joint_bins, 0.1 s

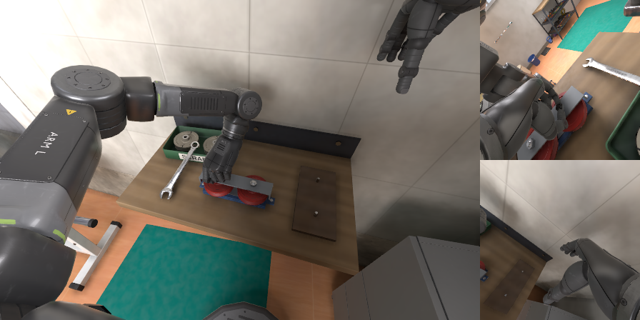R joints 116 36 -74 99 -99 101 -120, 472 -161 1264, 0 0 -100, 100 0 0, 96, tips 15 -12 123, 21 106 124, 4 106 125, -13 107 122, -28 104 102. L joints 96 24 -110 78 117 -104 -150, 428 156 941, 0 0 -100, 93 -38 0, 5, tips 18 -33 106, 18 -60 108, 6 -45 63, -10 -42 56, -22 -42 51. Torso joints 322. Base. Head 14 46. Camera 82 -3 1415, 66 18 -73, 24 -97 -2

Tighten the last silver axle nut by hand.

128 128 128 128 128 128 128 255 128 128 128 128 128 128 128 128 128 128 128 128 128 128 128 128 128 128 128 127 128 127 0 128 128 128 128 128 128 128 128 128 128 128 128 128 128 128 128 128 128 128 128 128
